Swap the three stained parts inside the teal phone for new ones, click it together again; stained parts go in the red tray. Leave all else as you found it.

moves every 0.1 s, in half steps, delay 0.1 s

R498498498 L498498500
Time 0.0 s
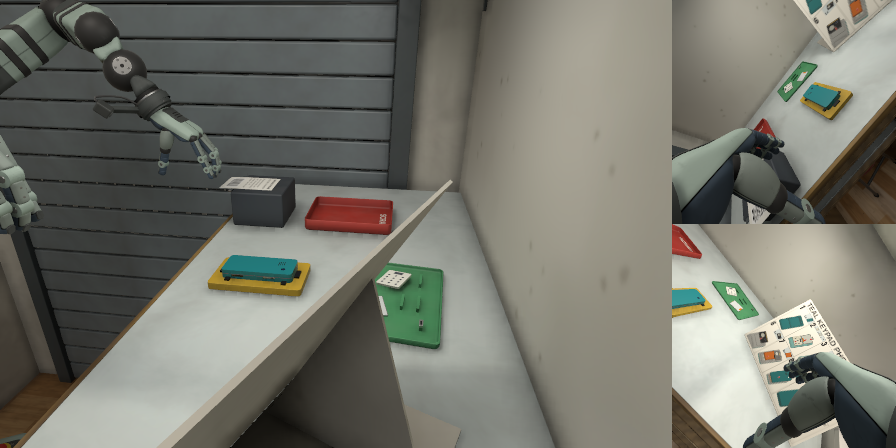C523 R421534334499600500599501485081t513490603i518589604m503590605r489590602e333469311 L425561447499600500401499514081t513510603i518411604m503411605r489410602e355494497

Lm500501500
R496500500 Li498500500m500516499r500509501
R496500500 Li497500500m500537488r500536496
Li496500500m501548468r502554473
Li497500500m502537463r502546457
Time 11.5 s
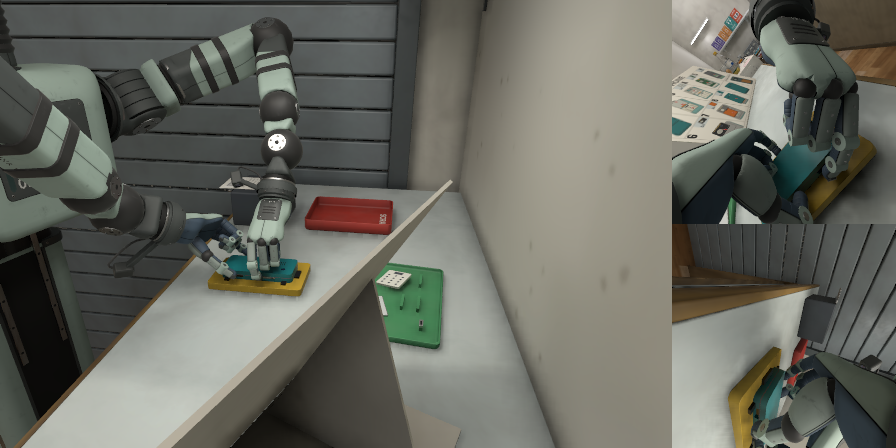C523 R455587407576565489515500599040t513503604i513575605m505537563r492534556e415502337 L466590406500600500513500599033t513492593i513430593m506463562r492466555e461505489

Lt499499500i500501500
Lt500494500i501506499m500500498r500500498
Lt501490499i502511497m500500497
L498496500t501488498i502512497r500500497
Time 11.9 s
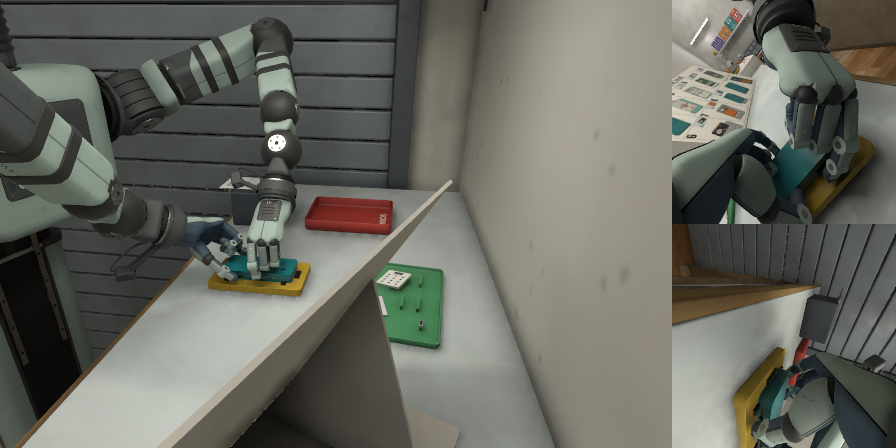C523 R455588407576564489515500599040t513503604i513575605m505537563r492534556e415503337 L466590406500600500513500599031t513490592i513431592m506463562r492466555e461505489

L500494500t501487497i502512496m500500497
Lm500500497r500500498
Lr500500498
Lm500500497r500500498
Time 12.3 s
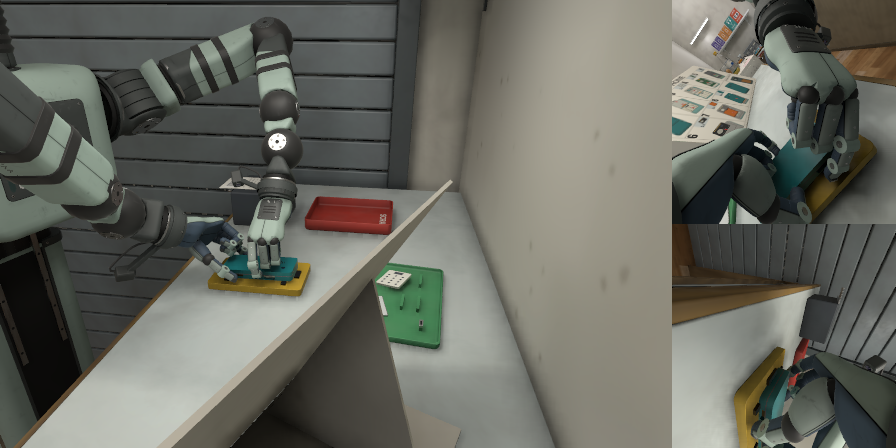C523 R455588407576564489515500599040t513503604i513575605m505537563r492534556e415503337 L466590406500600500513500599029t514489591i513432592m506463558r492466552e461505489

R498500500
Rt500502500i500498500 Lm500500498r500500498
Rt500506500i500494500 Lm500500498r500499498
Rt500509500i500491500
Rt500510500i500494500
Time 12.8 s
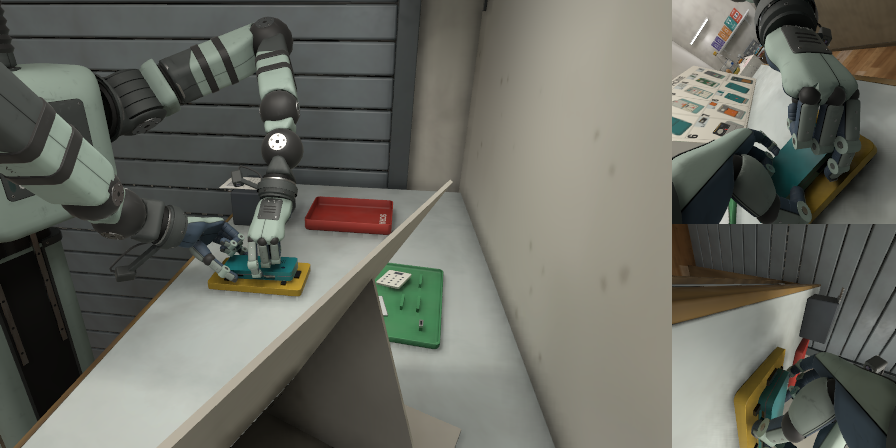C523 R456588407576564489515500599039t513504604i513574605m505537563r492534556e415503337 L466590406500600500513500599028t514488591i513432592m506463555r492466550e461505489

Rt500503500i500495500 Lm500499499r500499498
Rt500506500i500492500m500500499r500500499
Rt502523496i502475495m500500497r500500498
Rt503539488i504461486r500500497
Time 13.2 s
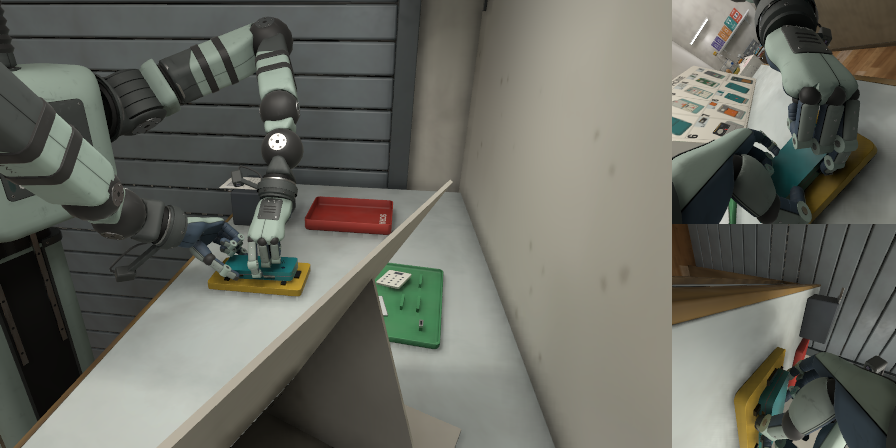C523 R455588407576564489515500599031t513509605i513568605m505537563r492534556e415503337 L466590406500600500513500599029t514488591i513432592m506462553r491465547e461505489

Rt504543484i505459482m500500497
Rt503542484i505460483m500500497r500500498
Rt503530490i502469488r500500498 Lt500492498i500508499r500499500
R498498498t504522494i502476493m500500497r500500498 Lt500495499i500504500r500500501
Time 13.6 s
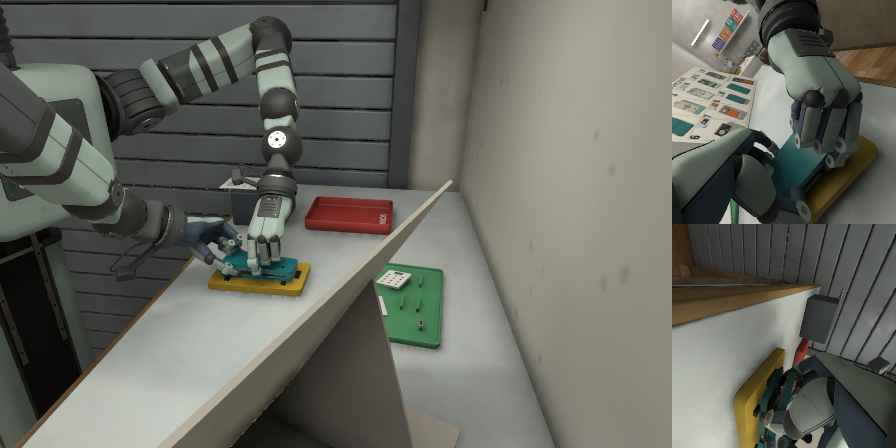C523 R455588407576564489515500599019t511517604i514561605m505537559r492534553e415503337 L466589405500600499513501599027t513488591i514434590m506462553r491464547e460504489

Rt503510499i500488498r500500498 Lt500498500i500502501m500501502r500500502
Rt502501501i498497500m500500497r500500498 Lm500501503r500501503
Rt501493501i498505501r500500498
Rt502494501r500501499 Lm500500503r500501503
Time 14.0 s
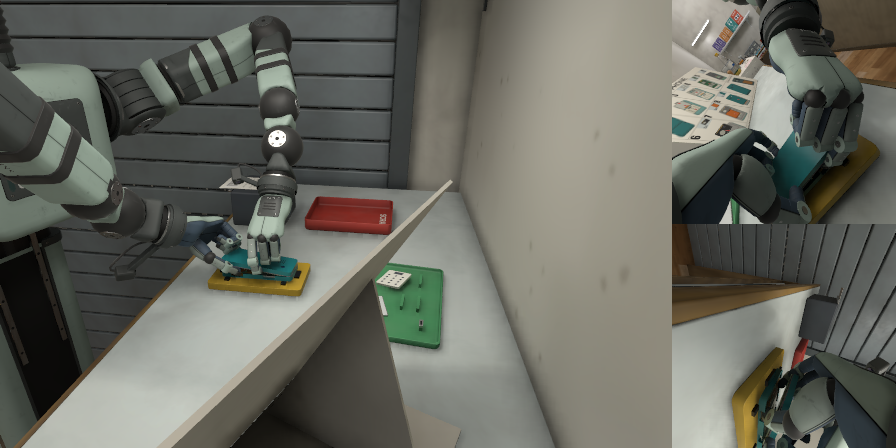C523 R455588407576564489515500599019t511517604i513560604m505537556r492534550e415503337 L466589405500600499513501599027t514488591i513434590m506463555r492465549e460504489

Rm500500502r500501501
Rm500500504r500500503
Rt501503500i500498500m500500504 Li500503500
Rt501506500i500494500m500500502r500500501 Lt500495499i501506499
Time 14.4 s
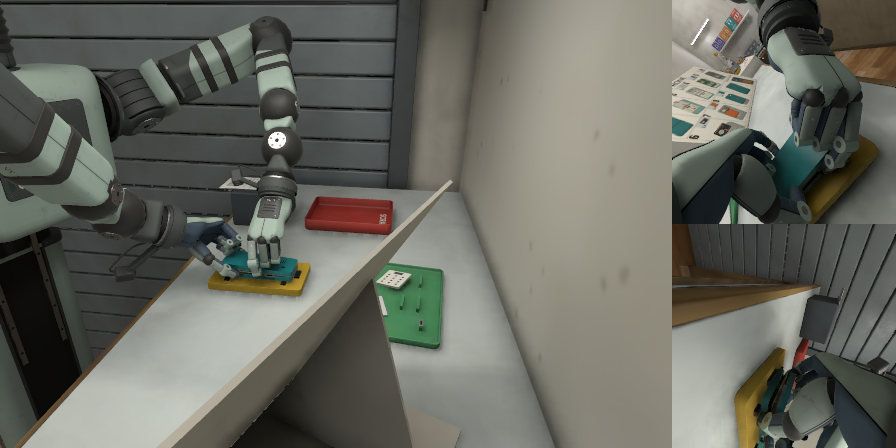C523 R455588407576564489515500599027t512512604i513565605m505537557r492534551e415503337 L466589405500600500513500599027t513488591i513433591m506463557r492465551e460505489

Rt502510499i501489499m500500499r500501499 L496502500t500494499i501507499r500500499
Rt501513498i501486497m500500497r500500498 L496500500i501508498m500500499
Rr500500498 L498498500
Rt501509499i501490498m500500497r500500498 Lt500492499i501509498m500500498r500499499
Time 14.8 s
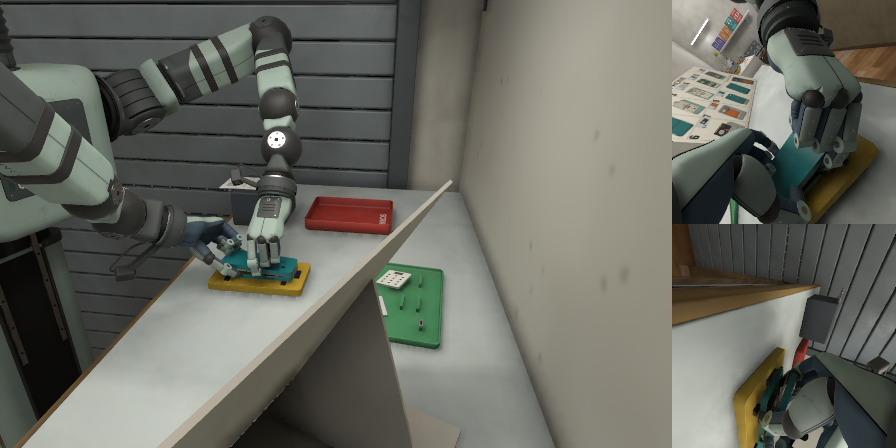C523 R455588407576564489515500599022t513514604i513562605m505537557r492534551e415503337 L466589405500600500513500599027t513487591i513433591m506463557r492465551e460504489

Rt500505500i500497500r500501498
Rt500503500i500498501m500500499 Lt500491499i502510498r500499498
Rm500500501r500501500
Rt501505500r500500501 Lt500490498i502511497m500499498
